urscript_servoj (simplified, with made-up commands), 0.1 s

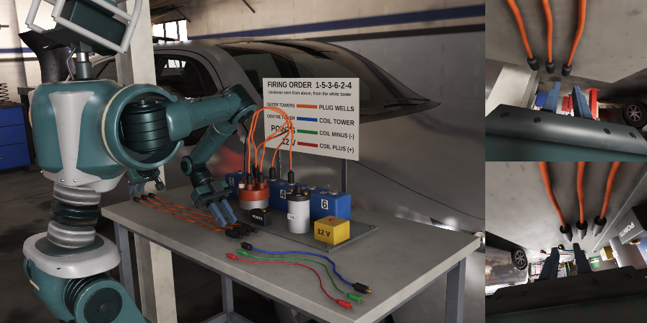R joints 95 -9 -130 88 100 -95 1, 367 -84 872, 1 -72 -70, 100 1 0, 27. L joints 90 62 -127 113 50 -97 -29, 365 449 873, 0 72 -69, -100 2 1, 24. Torso joints 421. Base. Camera -446 -1093 1330, 64 74 -22, 74 -67 -5
right: servoj([1.6611, -0.1613, -2.2768, 1.5348, 1.7372, -1.6570, 0.0195])
right: rq_move(191)
left: servoj([1.5761, 1.0797, -2.2109, 1.9787, 0.8707, -1.6922, -0.5091])
left: rq_move(199)
set_torso([0.421])
set_base([0.000, 0.000, 0.0000])

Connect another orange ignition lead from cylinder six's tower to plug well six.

right: servoj([1.6347, -0.1527, -2.2684, 1.5137, 1.7107, -1.6675, 0.0105])
left: servoj([1.5590, 1.0596, -2.2085, 1.9483, 0.8772, -1.6789, -0.5015])
set_torso([0.419])
